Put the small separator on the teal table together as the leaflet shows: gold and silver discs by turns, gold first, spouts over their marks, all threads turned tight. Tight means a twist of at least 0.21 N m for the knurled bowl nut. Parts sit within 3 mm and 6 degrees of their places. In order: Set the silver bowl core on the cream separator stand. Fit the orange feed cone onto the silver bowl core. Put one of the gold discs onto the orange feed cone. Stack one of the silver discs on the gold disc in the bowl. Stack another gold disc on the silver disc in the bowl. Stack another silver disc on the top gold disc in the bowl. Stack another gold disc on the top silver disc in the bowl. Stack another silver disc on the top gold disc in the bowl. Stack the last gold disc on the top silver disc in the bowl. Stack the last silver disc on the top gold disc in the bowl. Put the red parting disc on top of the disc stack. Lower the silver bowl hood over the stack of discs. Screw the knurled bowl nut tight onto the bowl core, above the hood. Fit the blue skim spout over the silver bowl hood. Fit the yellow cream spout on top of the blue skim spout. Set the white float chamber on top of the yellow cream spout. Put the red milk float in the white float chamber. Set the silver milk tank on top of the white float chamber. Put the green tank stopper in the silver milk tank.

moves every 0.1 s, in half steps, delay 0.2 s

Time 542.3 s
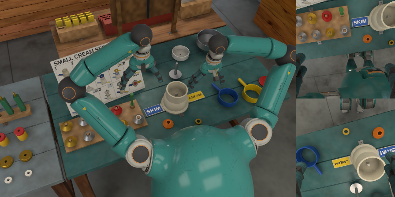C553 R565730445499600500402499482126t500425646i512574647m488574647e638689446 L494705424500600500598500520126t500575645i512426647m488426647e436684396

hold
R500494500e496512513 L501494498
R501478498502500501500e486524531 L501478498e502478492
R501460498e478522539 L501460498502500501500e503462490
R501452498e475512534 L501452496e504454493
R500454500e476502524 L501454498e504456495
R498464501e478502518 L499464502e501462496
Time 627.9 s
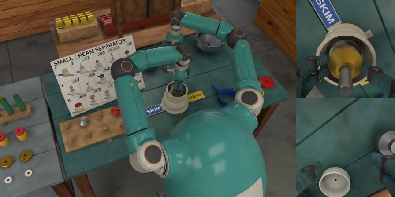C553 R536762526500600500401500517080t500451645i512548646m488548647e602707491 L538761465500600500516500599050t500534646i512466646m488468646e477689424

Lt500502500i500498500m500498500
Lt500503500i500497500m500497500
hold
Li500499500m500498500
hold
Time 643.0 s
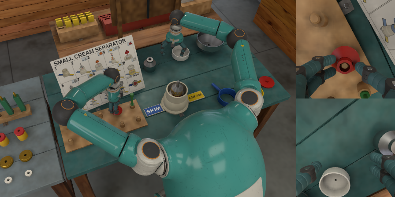C553 R536762526500600500401500517080t500451645i512548646m488548647e602707491 L461783449500600500517500599027t500522646i512478646m488479646e428702385

Lt500492497i500505498m500505498
L500498500t500492497m500506498
L500478500i500506498m500507498
L500454500i500507498
L500430500t500494498
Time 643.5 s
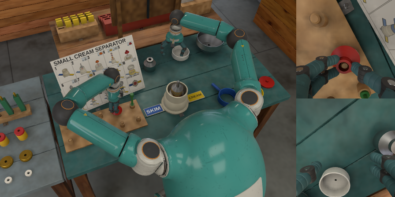C553 R536762526500600500401500517080t500451645i512548646m488548647e602707491 L461782449500600500517500599017t500516645i512482646m488483646e429702385

L502410501
L521406505e516454499
L543412509
L564424514499500502500
L577436516
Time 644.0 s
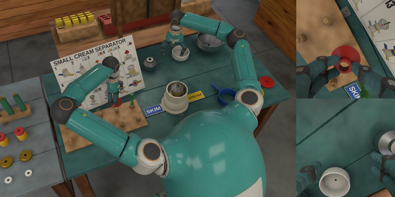C553 R536762526500600500401500517080t500451645i512548646m488548647e602707491 L463763449501600500516499599016t500516645i512483646m488484646e430694383

L583444518
L588446519
L590448519
L590450519e559464545
L588452519
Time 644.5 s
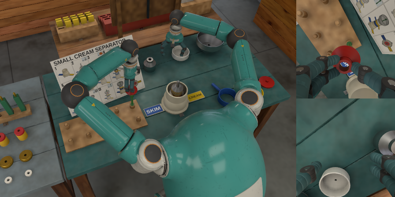C553 R536762526500600500401500517080t500451645i512548646m488548647e602707491 L481746453500600500516500599016t500517645i512483646m488484646e440685393

L589454520
L595466522
L598484522
L600504523
L601520521
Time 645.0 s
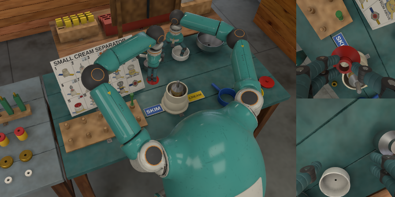C553 R536762526500600500401500517080t500451645i512548646m488548647e602707491 L506733458500600500516500599016t500517645i512483646m488484646e457677406

L596534521
L586540518e567512537
L552530510e541504518
Le512500504
hold
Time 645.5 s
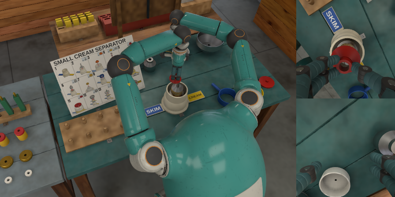C553 R536762526500600500401500517080t500451645i512548646m488548647e602707491 L535738465500600500516500599016t500517645i512483646m488484646e478679418

hold
hold
hold
L500512503491500499500
L502524504483500500500
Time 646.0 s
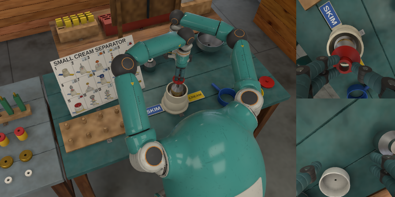C553 R536762526500600500401500517080t500451645i512548646m488548647e602707491 L537739465500600500516500599016t500517645i512483646m488484646e479679419

L502530504
L502530501
L498536499
L498540499
L500536500
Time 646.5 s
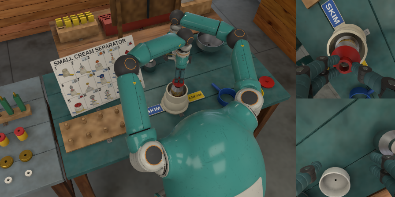C553 R536762526500600500401500517080t500451645i512548646m488548647e602707491 L538745466500600493516507598016t500517645i512483646m488484646e481683422

L500528500
L500516500
hold
hold
Lt500495499i500504499m500504499
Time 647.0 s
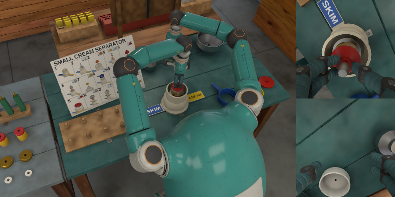C553 R536762526500600500401500517080t500451645i512548646m488548647e602707491 L538754466500600493516507598016t500517645i512483646m488484646e480687423

Lt500498500i500502500m500501500
Lt500501500i500499500m500499500
Lt500502500i500498500m500498500
Lt500503500i500496500m500497500
Lt500504500i500496500m500496500
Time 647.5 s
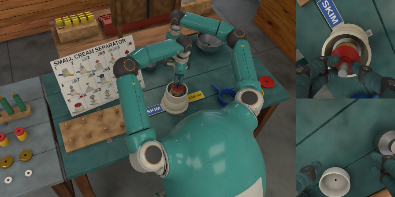C553 R536762526500600500401500517080t500451645i512548646m488548647e602707491 L538754466500600493516507598019t500518645i512482647m488483647e480687423

hold
Lt500503500m500497500
Lt500502500
hold
L500496500t500501500
L500476500
R494500501 L500450500500498500500
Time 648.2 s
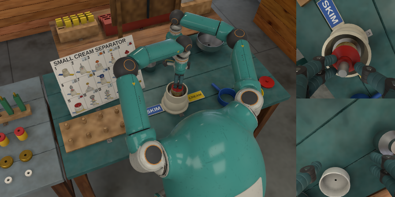C553 R536762526500600500401500517080t500451645i512548646m488548647e602707491 L538754466500600493516507598028t500523645i512478647m488478647e480687423

R460506503 L497426498500494500500
R423514508 L486420492500490500500
R406518511 L458454477502486501500
R404516509 L431496459502482501500
R413514508 L426520456502484501500e422490458
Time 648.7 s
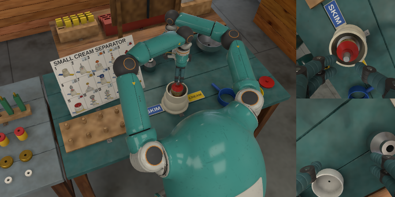C553 R528763527500600500401500517080t500451645i512548646m488548647e592709491 L537739465501600493512507599029t500524645i512478647m488477647e480680420

R423514508 L432526461502486501500e432494458
R443510508 L433530459502486501500
R473506503 L426532456502484501500
L422532454503484500500
L421536452502482501500
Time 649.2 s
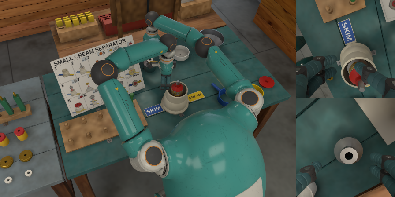C553 R506767529501600499401501517080t500451645i512548646m488548647e564714483 L518743454501600496497505600029t500524645i512478647m488477647e461678409

L421534452502482501500
L421534452502482501500e441512435
L421534452502484501500e446512431
L421534452502484501500e448518428
L421534452502482501500e452524426
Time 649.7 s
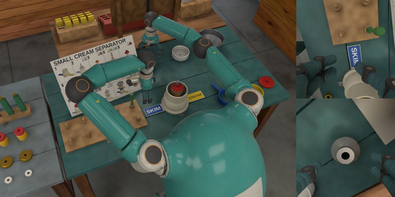C553 R505767529500600500401500517080t500451645i512548646m488548647e563713482 L496752441501600498481502598029t500524645i512478647m488477647e442681392

L420534454502482501500e458524422
L437528464500488503500e470518439
L471512482499494502500
hold
hold
